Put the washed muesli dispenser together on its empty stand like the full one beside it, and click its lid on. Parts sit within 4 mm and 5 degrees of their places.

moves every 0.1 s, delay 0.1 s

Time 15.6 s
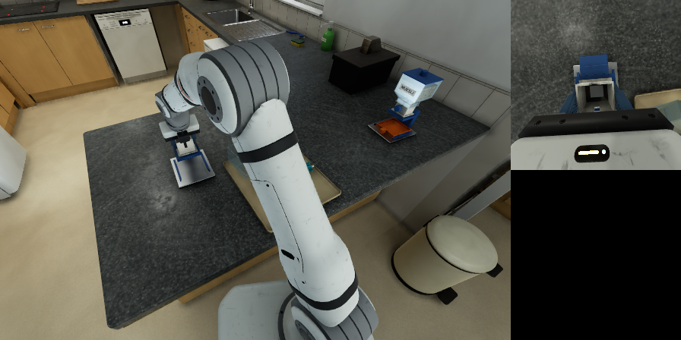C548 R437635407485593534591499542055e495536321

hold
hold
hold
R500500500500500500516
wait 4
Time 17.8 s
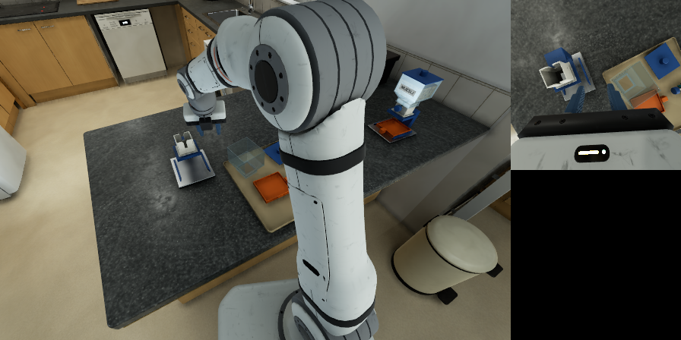C548 R467616399497593535600500508042e512523306

R558509498498533500500
R558510498498533500500
R558511498498533500500
R557514498498533500500
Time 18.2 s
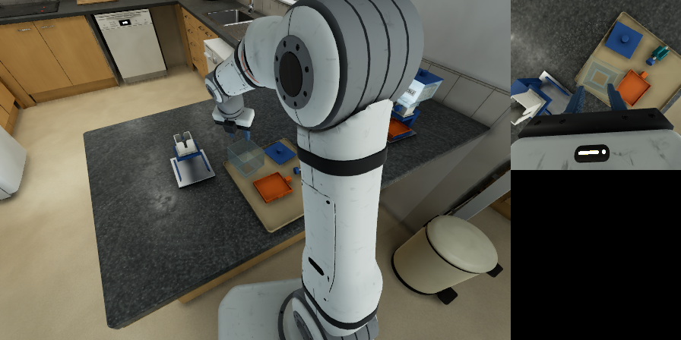C548 R491620398512594531593500462042e517521304

R557516498499532500500
R555519498499532500500
R554521497499532501500
R551525497499530501500
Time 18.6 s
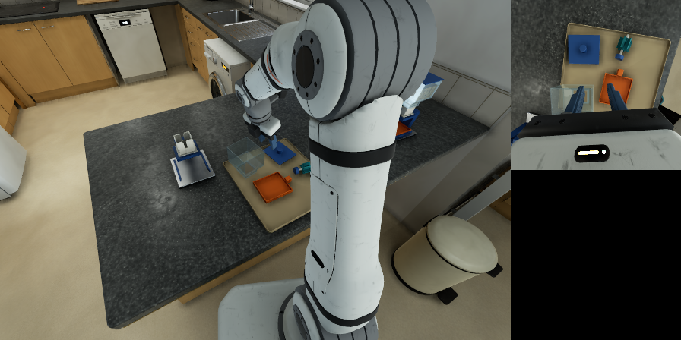C548 R514627397523595520566500425042e522522308

R548528497499527501500
R542533498499520500500
R535536499500513500500
R522533500500506500500
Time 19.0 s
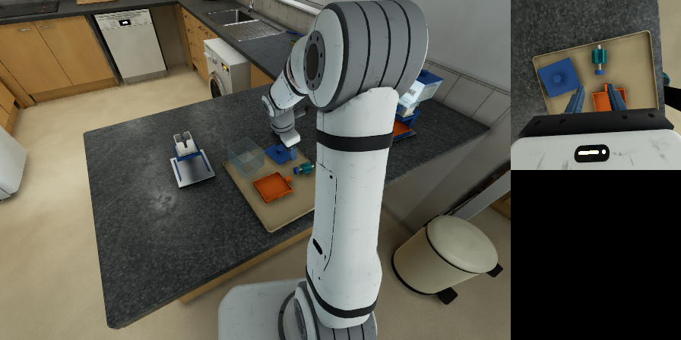C548 R533639396527596510537500407042e526525315

R511525500500502500500
R503514500
hold
R500500500
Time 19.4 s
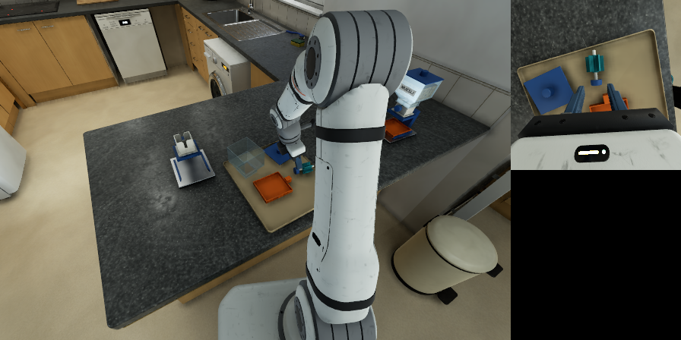C548 R538648395527596509533500406042e528528322

hold
hold
R501509500
R503519500501501500500
R505525501
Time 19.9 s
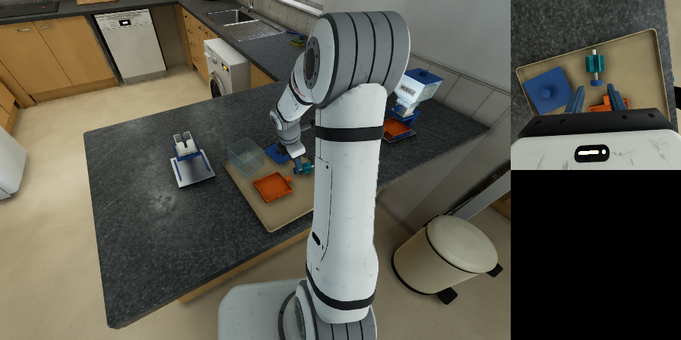C548 R538651396527596510533500406042e528528323

R505524502
R505520501
R504515500
R503508500
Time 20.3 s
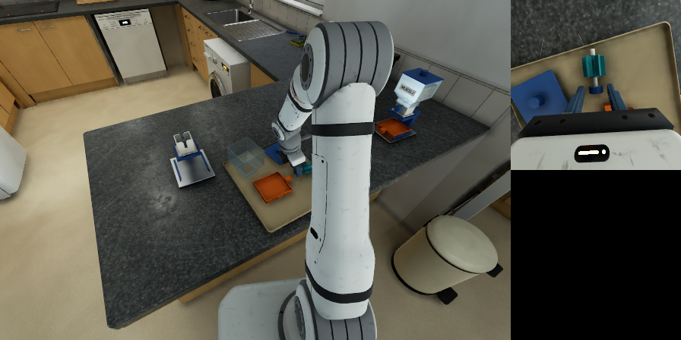C548 R540660396527596510533501405042e528532329

R501503500
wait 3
R500499500500500500460
R500499500500500500460
R500500500500500500460
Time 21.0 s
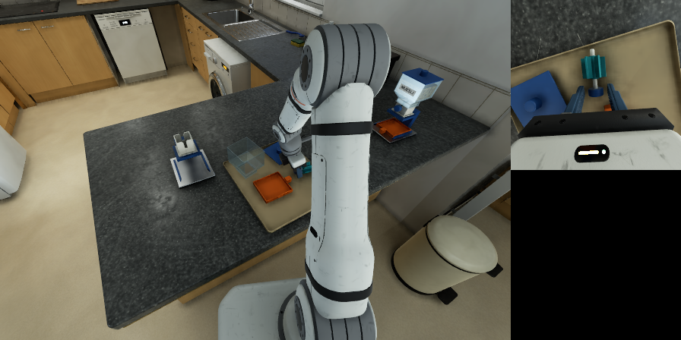C548 R540661396527596510533501405042e528533330

R500500500500500500461
hold
hold
hold
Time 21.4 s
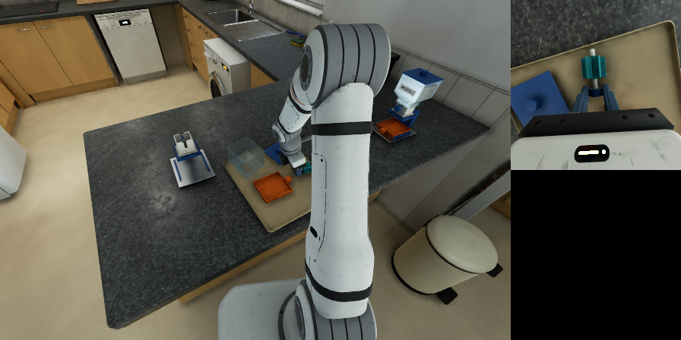C548 R540661396527596510533501405025e528533330

hold
R500489500
R499477500
R496462499500497500500
R492454499500494500500
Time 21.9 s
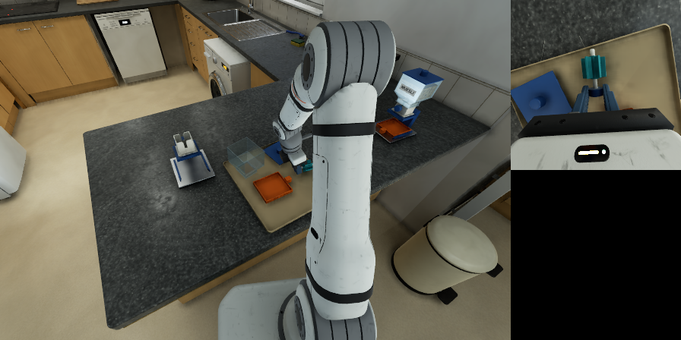C548 R540657396527596510533501405025e528532328

R485452500500489500500
R478455500500484500500
R473464501500481499500
R471472501500481499500
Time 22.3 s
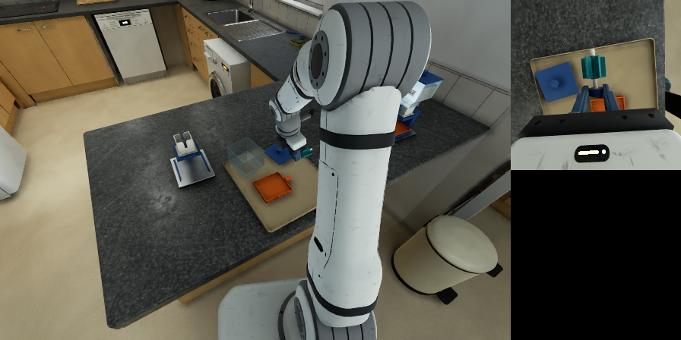C548 R534638396526596514546501411025e528524315

R469478500499481500500
R468481500499480501500
R466484500500480500500
R465486501500480500500
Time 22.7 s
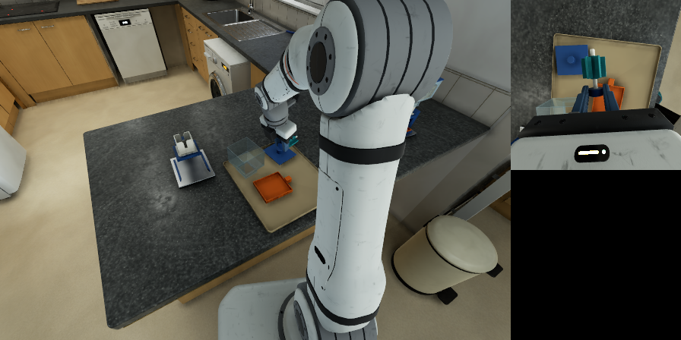C548 R522628396521596520569500428025e525522308

R464488500500480500500
R464490500500480501500
R463492499500480501500
R462493500500480500500
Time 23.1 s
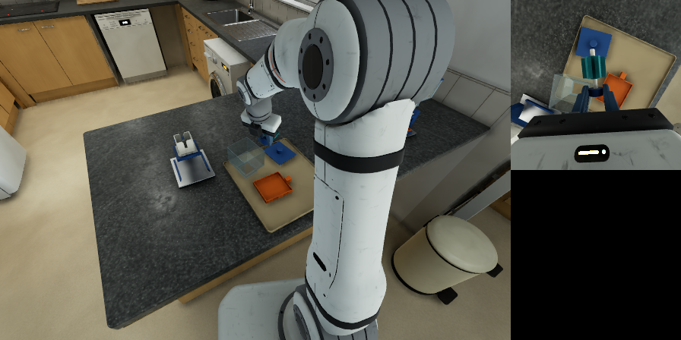C548 R507623397515596525587500450025e523521304

R462493500500480500500
R463493500500480500500
R463493499500480501500
R462493499500480501500
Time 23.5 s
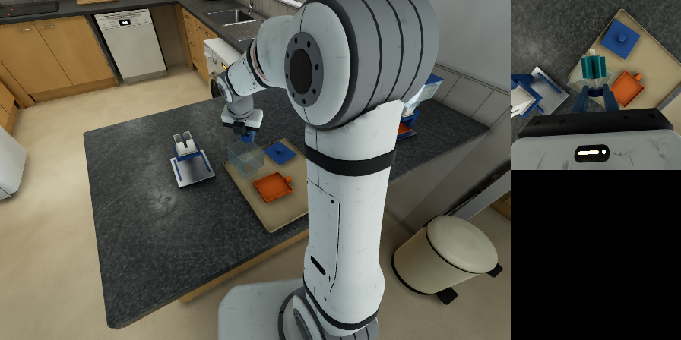C548 R492620397507596528597499477025e519521304

R462494499500480500500
R462494499500481500500
R463494499500481500500
R462494499500480501500
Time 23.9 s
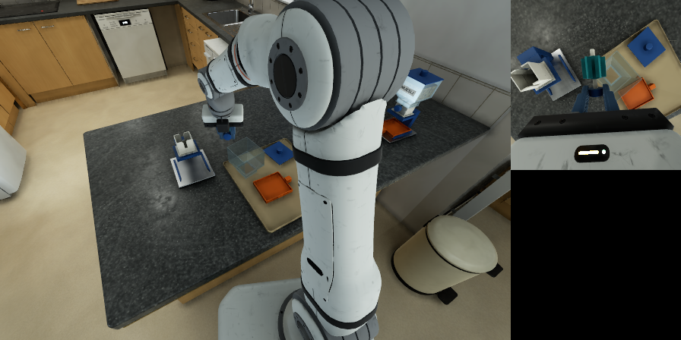C548 R476618397499596529600499505025e516522305

R458494499500480501500
R454495498500481500500
R450496498500484500500
R450499498500489501500
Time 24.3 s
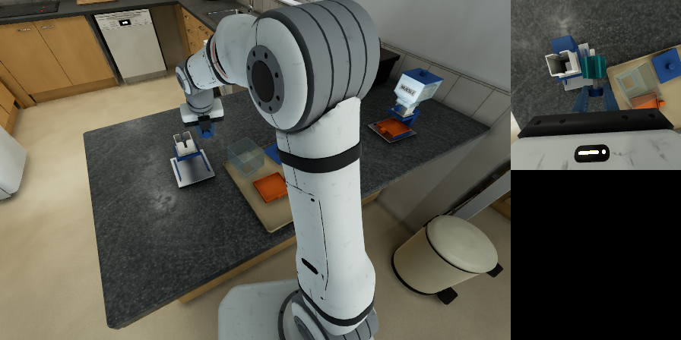C548 R459616396491596528595500532025e510524307

R462505499500494501500
R477511500
R491509500
hold
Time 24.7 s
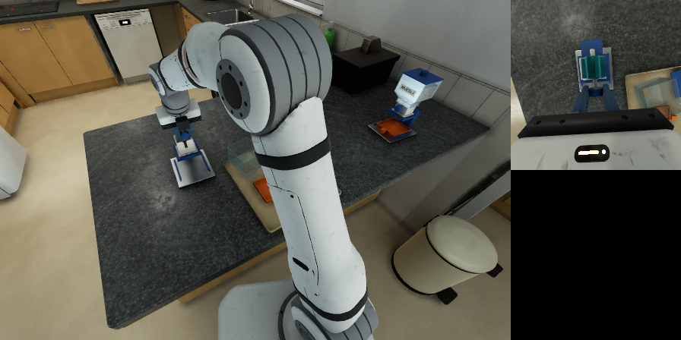C548 R443618396488596526591500542025e503528311

hold
hold
R500500500
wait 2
R500504500
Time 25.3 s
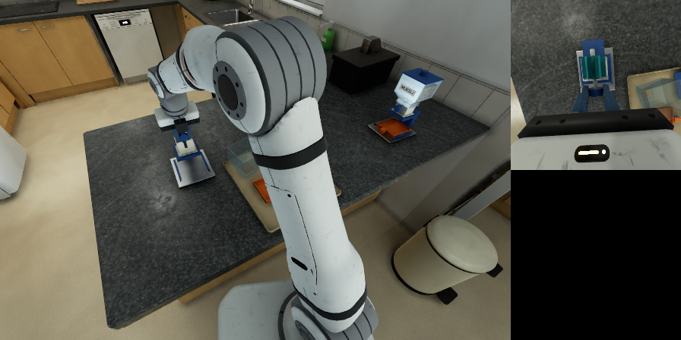C548 R442618396488596526591500542025e502528311

R500508501
R500513501
R500516501
R500519500
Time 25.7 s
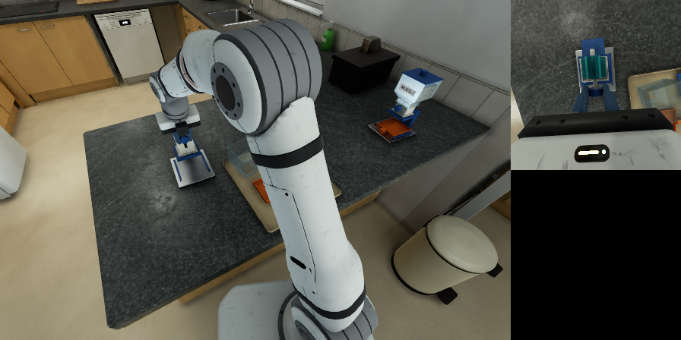C548 R442622396488596526591500542025e502529312

R500520500
R500519500
R500517500
R500514500
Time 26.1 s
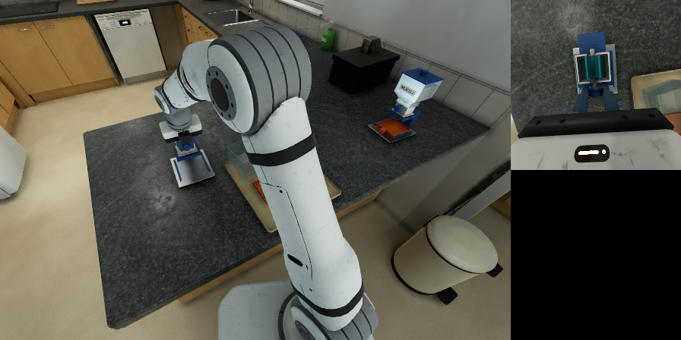C548 R442630396488596526591500542025e500530315

R500510500
R500505499
hold
hold
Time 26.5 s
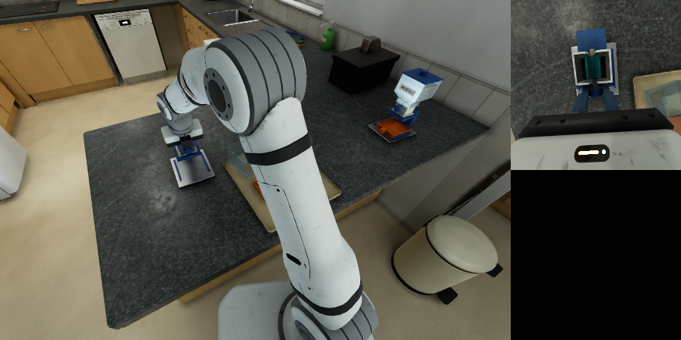C548 R442634396487596527591500542025e499532316

hold
hold
R500502500499500500518
hold
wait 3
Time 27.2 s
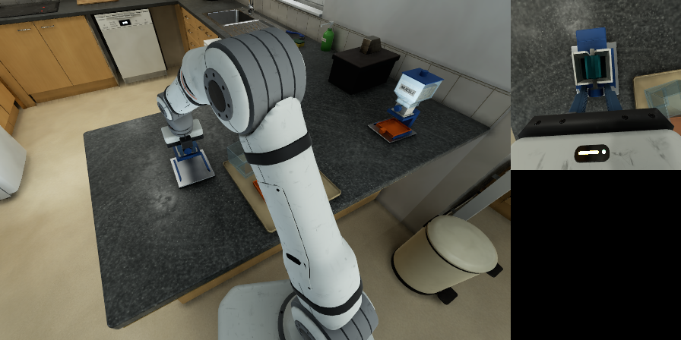C548 R442634396487596526591501542036e499532316

hold
hold
R500499500
hold
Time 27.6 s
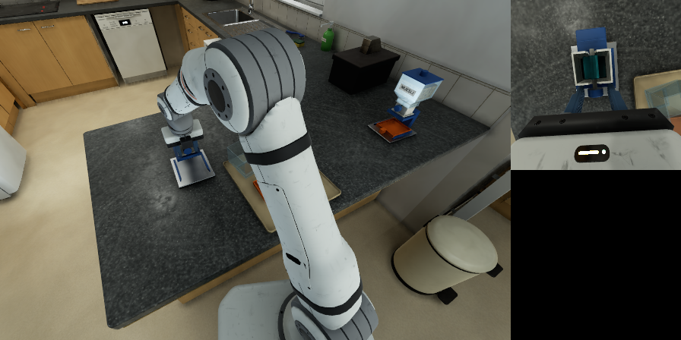C548 R442634396487596526591501542043e499532316

hold
hold
R502490497
R504479494
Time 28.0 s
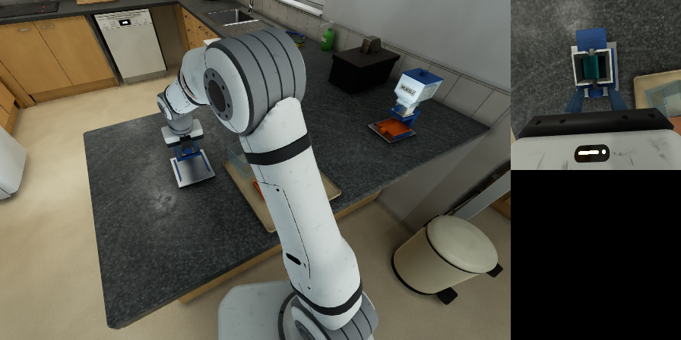C548 R442634396487596526591501542043e499532316

R508467491501501500500
R514463490501505500540
R525470493501517500540
R534482498502529500540
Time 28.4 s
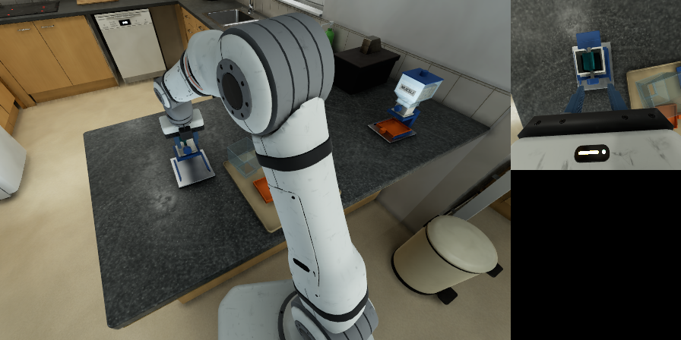C548 R446621393488595528593500537045e504527310

R538494503503536500540
R537500504503538500540
R537503504503538500540
R536505503503538499534
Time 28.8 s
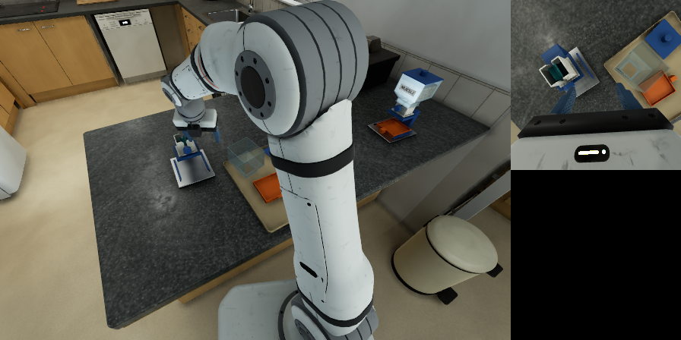C548 R462618393504594533599500488081e509523305

R536506503503538498500
R535508504503538498500
R537512505502535498500
R537515505502530498500
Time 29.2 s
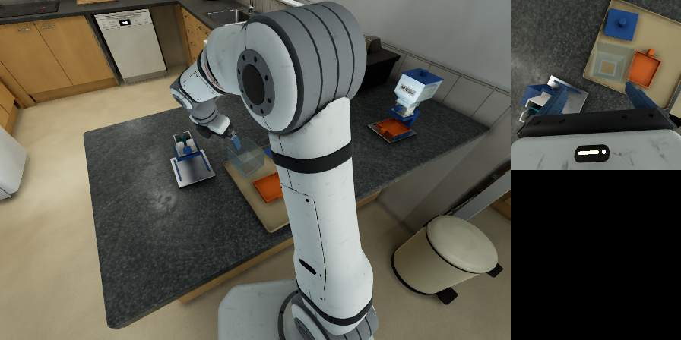C548 R476621395523593530579500439110e509524307

R529517505501519499500
R518518504501508499500
R508512503
R502504501500500500500
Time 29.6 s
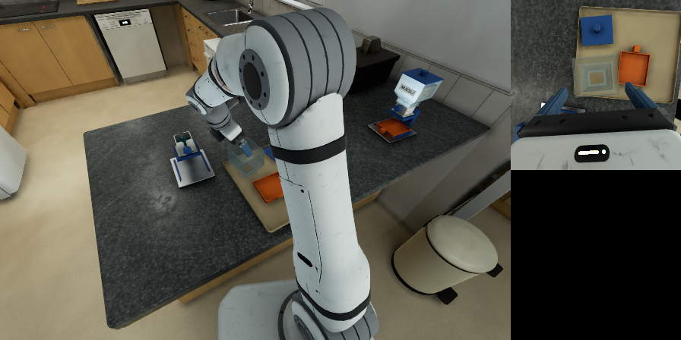C548 R487628397531592525563500422110e509526312

hold
hold
R500500500
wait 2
R503508503
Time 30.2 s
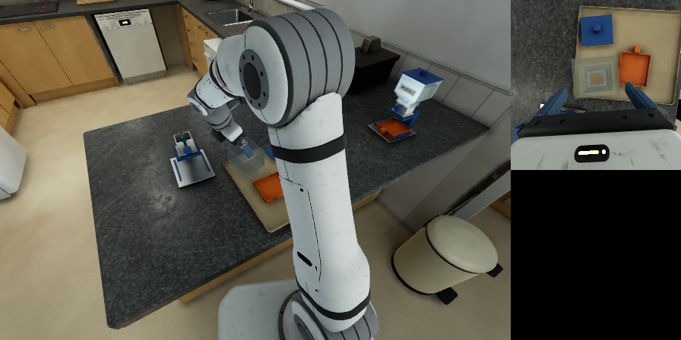C548 R487629397531592525563500423110e509526313

R507517505
R510526508
R510529509
R509529508
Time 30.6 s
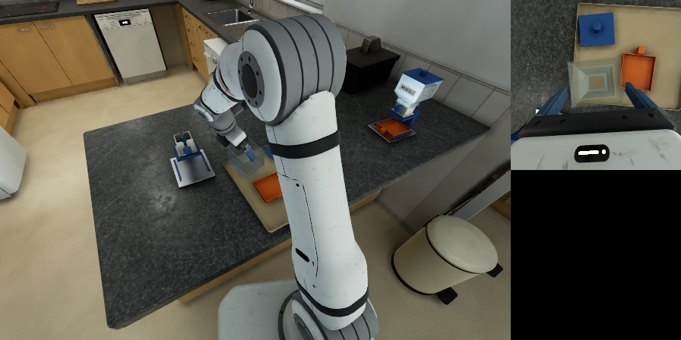C548 R490636399531592525563500423110e508528316

R508525507
R507518505
R505513503
R502507502
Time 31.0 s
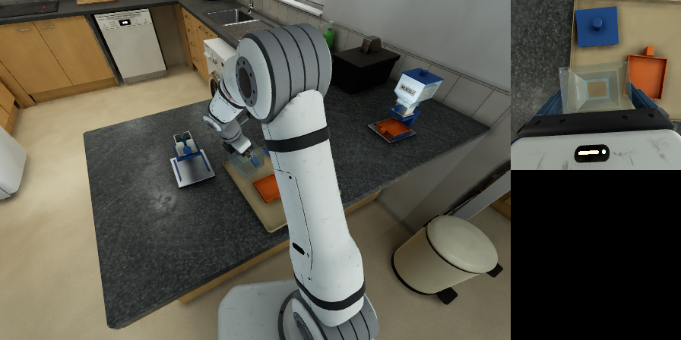C548 R493646402530592525563500423110e507532322

hold
R500500500
hold
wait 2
R500499500500499500497
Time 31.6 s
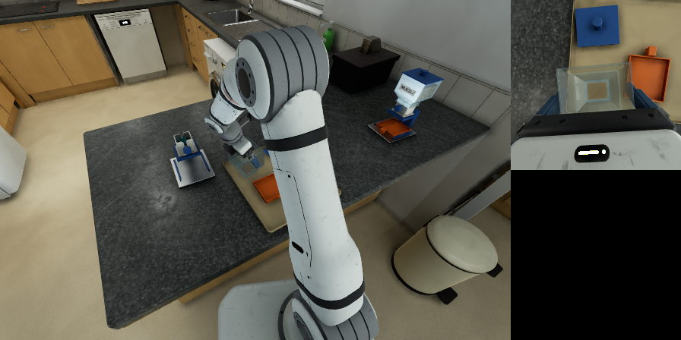C548 R493647402530592525563500423110e507533323

hold
R500500500500500500497
R500500500500500500497
R500500500500500500497
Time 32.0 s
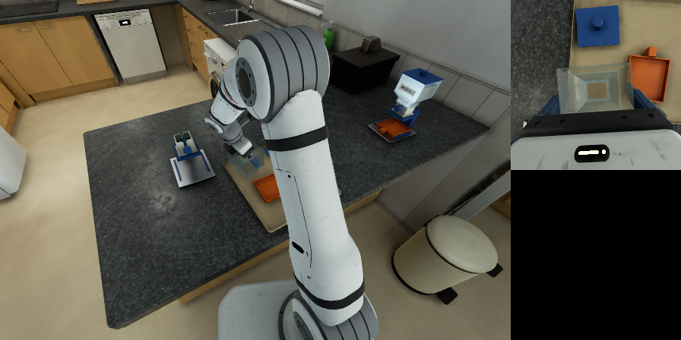C548 R493647402530592525564500423104e507533323

R500500500500500500497
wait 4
R498490501
R495478504
R490463506500496500500
R486456508500492500500
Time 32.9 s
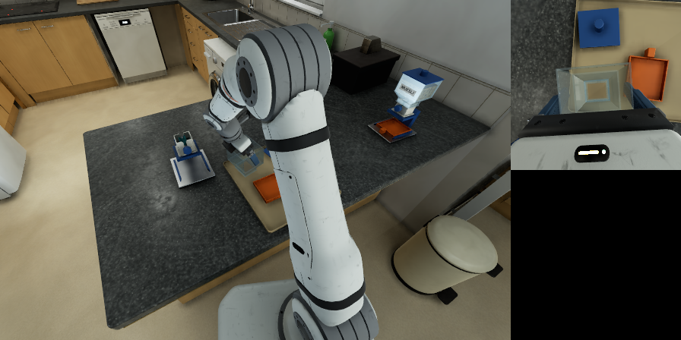C548 R493643403531592525564500423104e508532322

R483457507500486500500
R482463506500482500500
R482469504500480500500
R482472504501480500500
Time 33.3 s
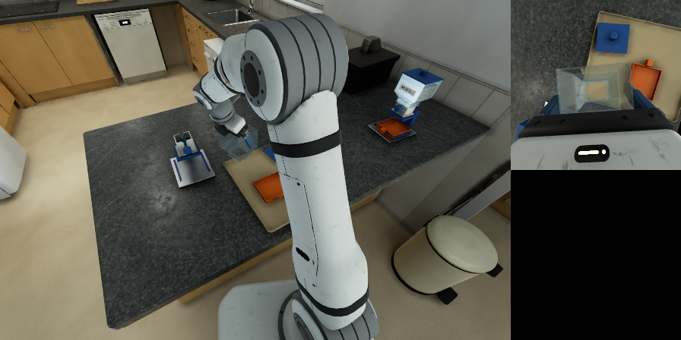C548 R486627406526592530577500436104e509528316

R480474503501480500500
R478476501500480500500
R476477501500480500500
R475478501500480500500
